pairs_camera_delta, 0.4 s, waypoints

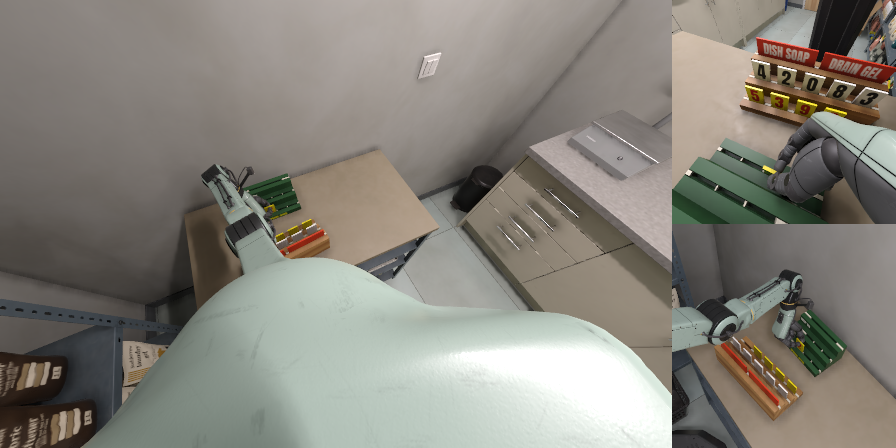R -296 -62 975, 17 -4 98, 42 91 -4, 0, tips 25 37 150, 27 57 145, 7 43 87, -12 40 81. Camera 889, 0 -49 -87

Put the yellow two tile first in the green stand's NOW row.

position x=+0 y=+0 z=+1 grip=+7 thumb thumb_x=+1 thumb_y=-10 thumb_z=-1 index index_x=+0 index_y=+3 index_z=+2 middle middle_x=+0 middle_y=+0 middle_z=+0 ring ring_x=+0 ring_y=+0 ring_z=+0
